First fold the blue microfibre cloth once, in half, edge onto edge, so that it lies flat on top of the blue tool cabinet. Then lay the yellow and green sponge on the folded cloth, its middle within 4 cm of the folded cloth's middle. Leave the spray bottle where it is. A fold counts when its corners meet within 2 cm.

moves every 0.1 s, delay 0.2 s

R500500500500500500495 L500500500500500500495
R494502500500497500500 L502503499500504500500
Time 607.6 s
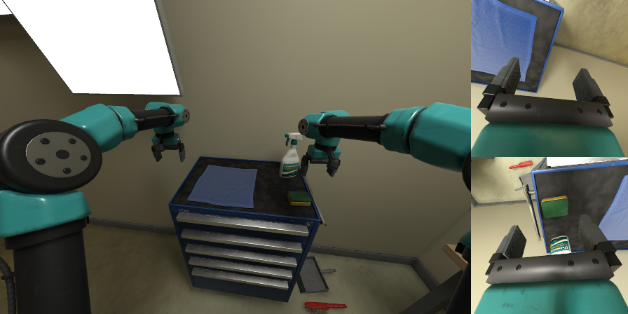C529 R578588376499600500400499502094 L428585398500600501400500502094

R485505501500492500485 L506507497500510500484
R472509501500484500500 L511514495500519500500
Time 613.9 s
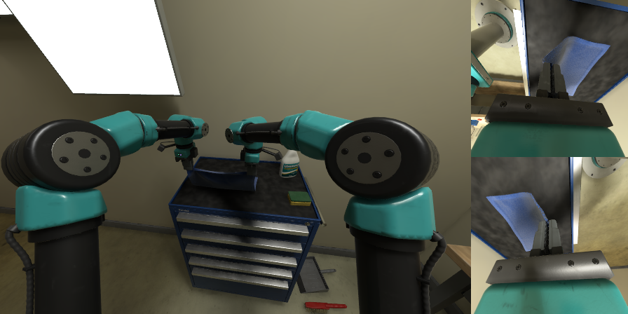C529 R517597389500600500483500401004 L446597399500600500517500599004

R508522537 L508522535500499500500
R507523535500499500500 L508522534
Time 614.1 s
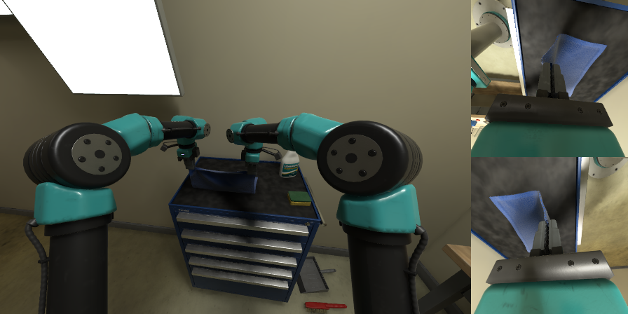C529 R518599394500600500483500401004 L447599404500600500517500599004

R507526535 L508525535
R508526534 L507526533
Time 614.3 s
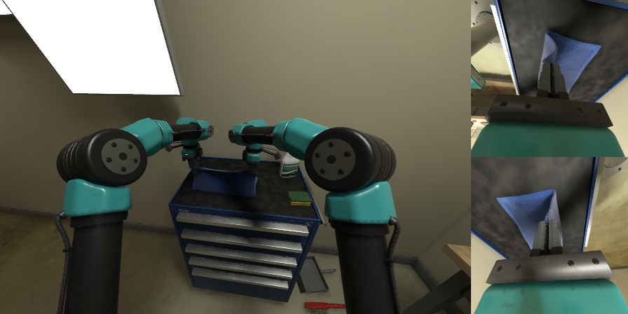C529 R519603400500600499483499401004 L449603410500600500517500599004

R508527532 L507527531500499500500
R507529531501499500500 L508528530
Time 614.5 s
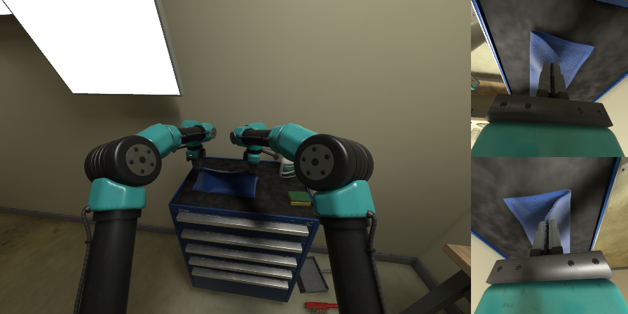C529 R521610410500600499484499401004 L451609420500600500516500599004

R507530530 L507530529
R506531529 L506531528
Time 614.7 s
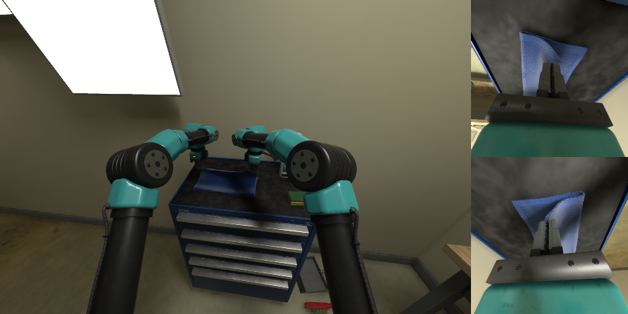C529 R523616417500600499484499401004 L452615427500600500516500599004

R505528524 L505527522500499500500
R504523519 L505523518
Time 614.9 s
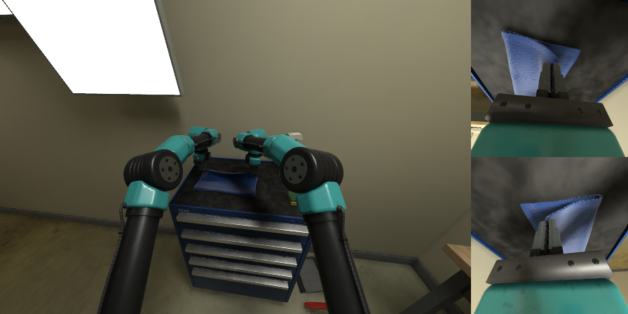C529 R524621422500600500485500401004 L454620432500600500515500599004

R503517513 L504517513
R502510507 L502510507
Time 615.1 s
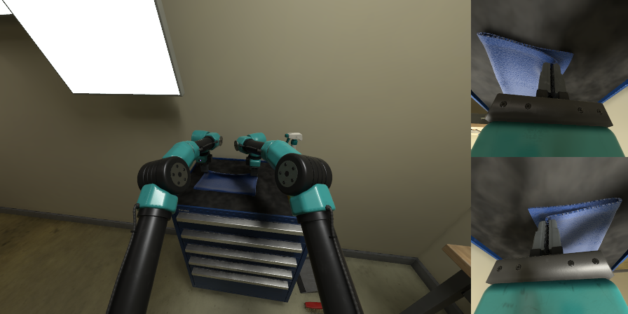C529 R526629429500600500485500401004 L455628438500600499515500599004

R501504503
L500501501
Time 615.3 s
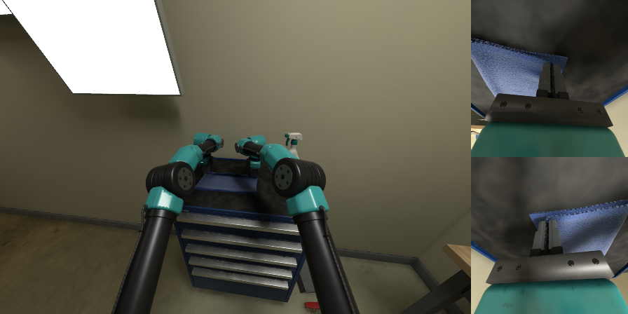C529 R527632432500600500485500401004 L456631441500600499515501599004

hold
hold
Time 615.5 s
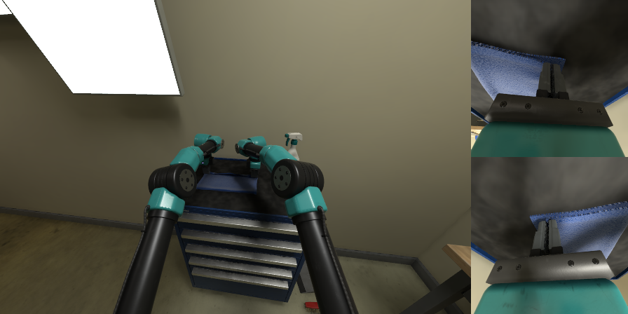C529 R527634433500600500485500401004 L456633442500600500515500599004

hold
hold
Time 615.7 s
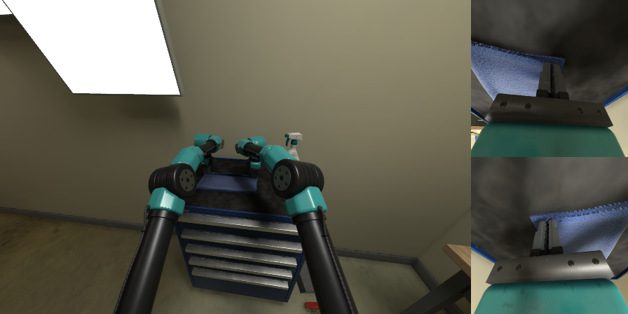C529 R527634433500600500485500401004 L456633442500600500515500599004

R500500504500499500510 L500500501500500500511
R501500507500499500520 L500500502500500500521
R501501505
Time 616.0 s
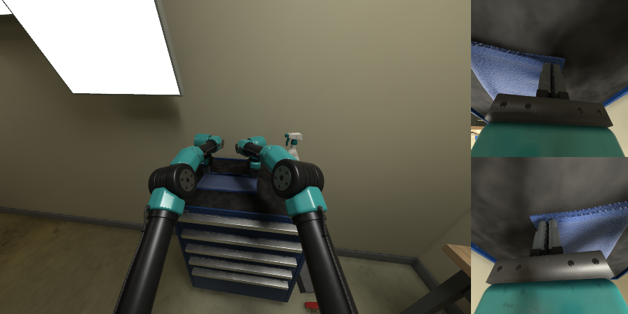C529 R527634434500600500485500401004 L456633442500600500515500599004

hold
hold
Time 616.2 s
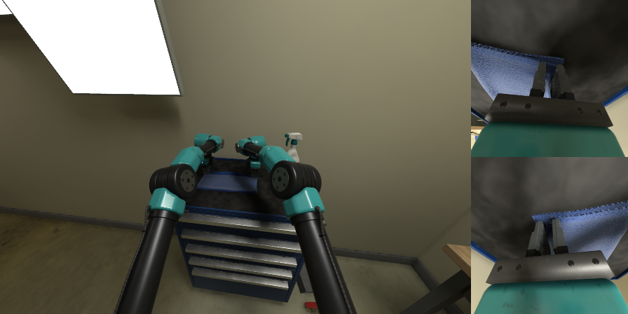C529 R527634435500600500486500401018 L456633443500600500515500599021

R500499500500500500506 L500499500500500500506
R500493500 L500496500
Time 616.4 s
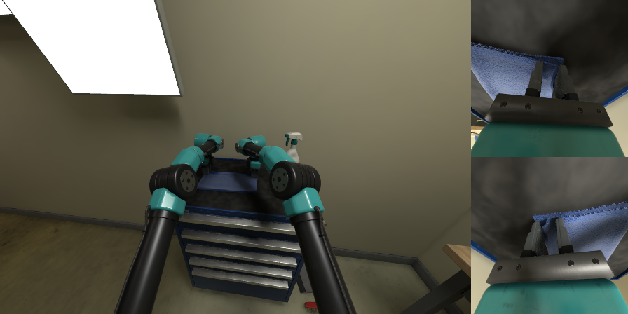C529 R527634435500600500486500401024 L456633443500600500515500599025

R500486497500500500518 L500490501500500500519
R501479484 L498480501
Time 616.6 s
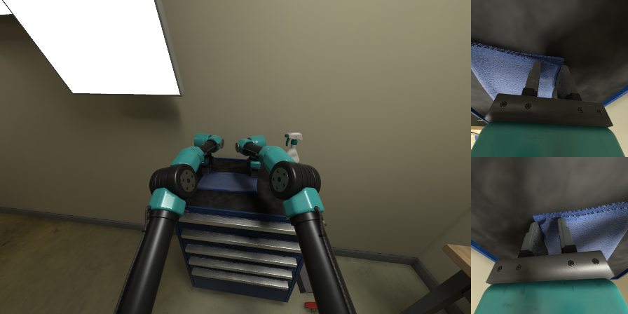C529 R527634435500600500486500401030 L456632443500600500515500599031

R503476470500499500527 L495473500500500500529
R508478459500498500500 L491470496
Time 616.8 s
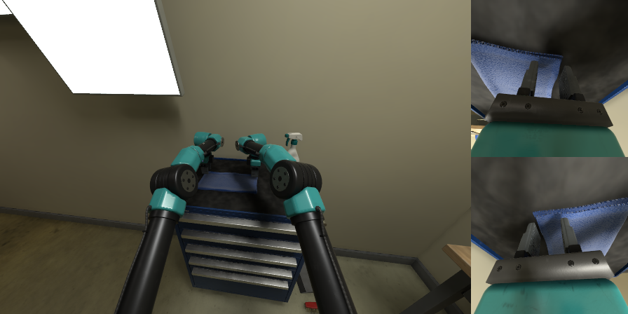C529 R527631435500600500486500401038 L456631443500600500515500599039

R513488457500498500527 L488473494500500500530
R520492456500498500500 L484473492
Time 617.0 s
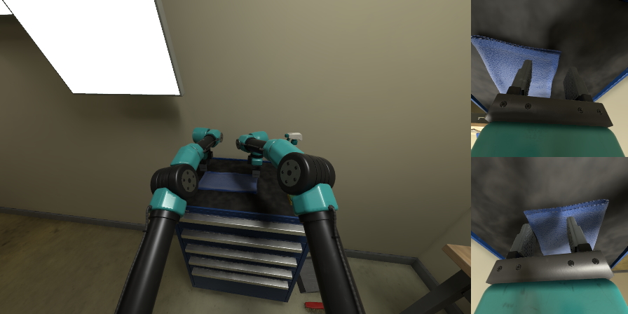C529 R528624426500600500487500401061 L454623443500600500515500599062

R525496460499497500516 L482477490500500500519
R530498464499497500500 L479479488
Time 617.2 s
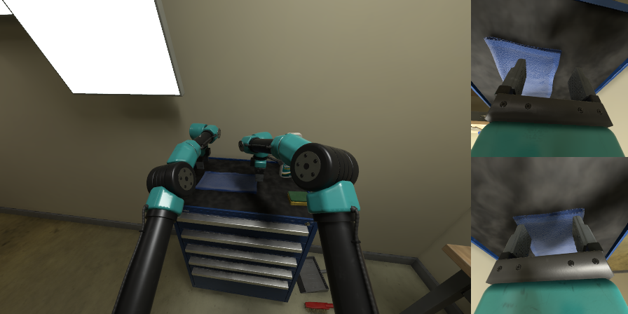C529 R531623419500600501488501401074 L452618441500600500515500599075

R535499466 L477480486
R538500471500498500500 L477484486
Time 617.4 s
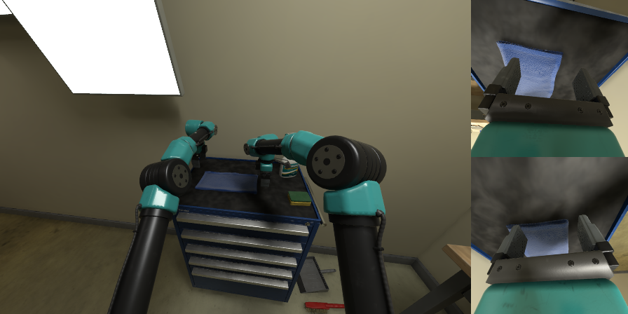C529 R538622408500600500491500400090 L447612438500600500515500599094

R542500474500497500500 L476485484
R543500480499497500500 L476487484
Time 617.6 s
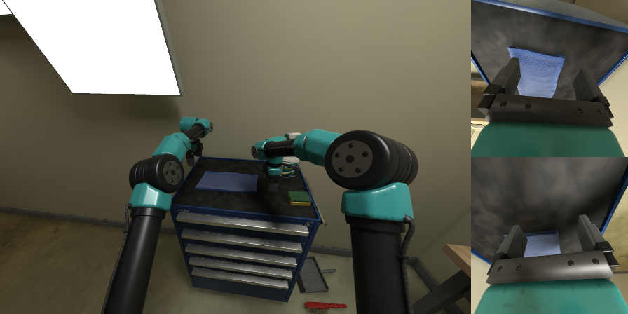C529 R543622402500600500492500400090 L443609436500600500515500599094

R544500483499497500500 L476487484
R542500487 L477490485
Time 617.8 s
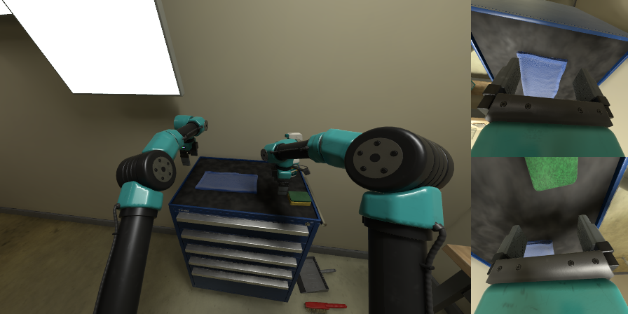C529 R555622396500600500495500400090 L437605432500600500515500599094

R539500490500498500500 L478491485
R528500494 L485495490
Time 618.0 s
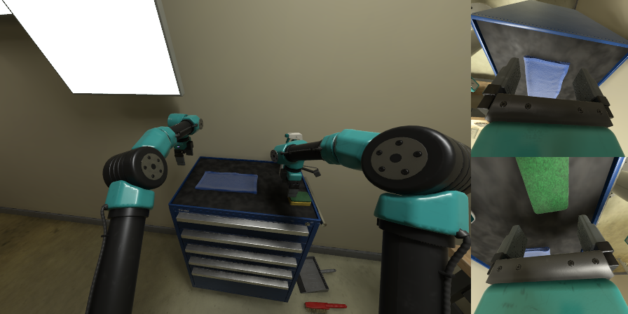C529 R562622393500600500496500400090 L433603429500600500515500599094

R517500497 L491497494
R508500499
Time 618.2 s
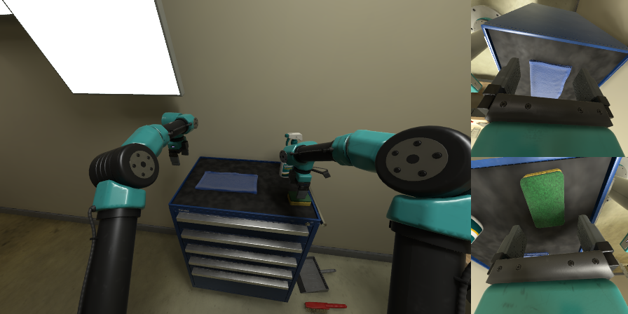C529 R573622390499600500498500400090 L427601425500600500515500599094

hold
hold
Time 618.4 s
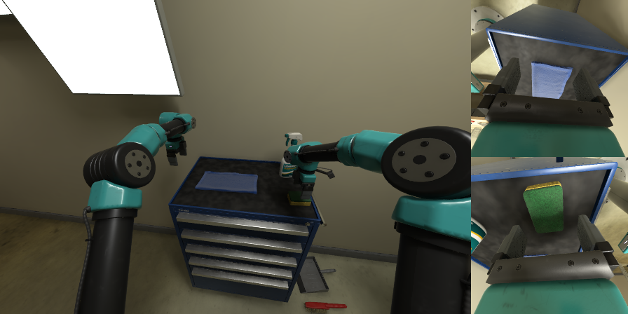C529 R576622390500600500498500400090 L426600424500600500515500599094

hold
R502510502500501500500
R505520503500503500492
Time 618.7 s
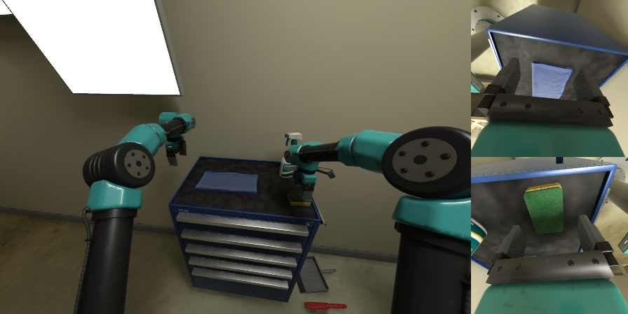C529 R576622390500600500498500400090 L426600424500600500515500599094

R505526503500503500500
R503527502500502500486
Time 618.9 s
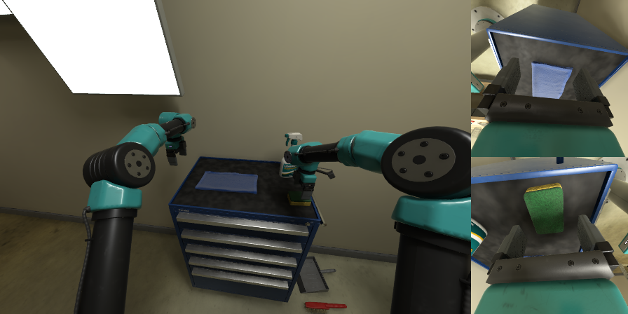C529 R576623390500600500497500400090 L426600424500600500515500599094

R501522501
R501513500
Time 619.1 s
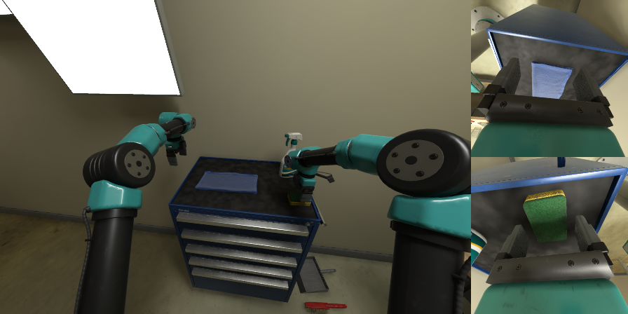C529 R577629391500600500495500400082 L426600424500600500515500599094

R500506500
hold
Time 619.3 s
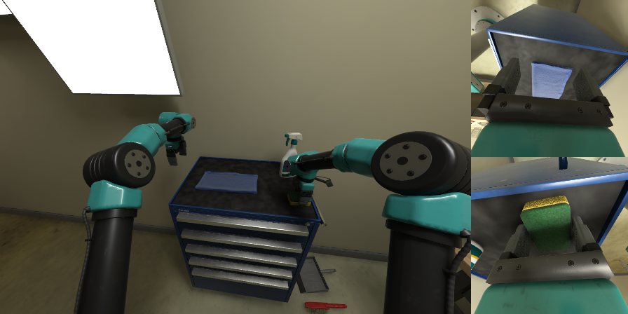C529 R577634391500600500494500400072 L426600424500600500515500599094

hold
R500500500500500500481
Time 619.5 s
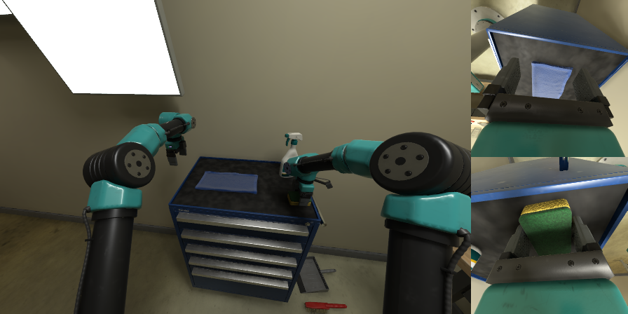C529 R578636391500600500494500400072 L426600424500600500515500599094

hold
hold
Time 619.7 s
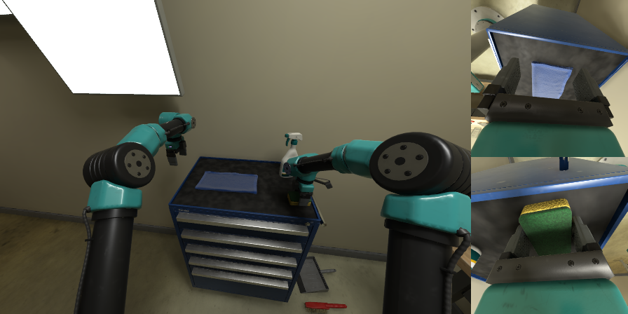C529 R578636391500600500494500400072 L426600424500600500515500599094

hold
hold
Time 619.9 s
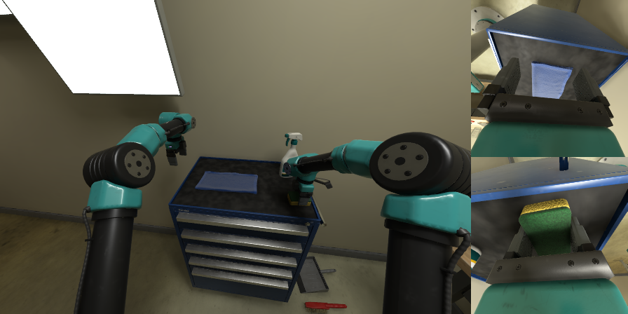C529 R578636391500600500494500400059 L426600424500600500515500599094

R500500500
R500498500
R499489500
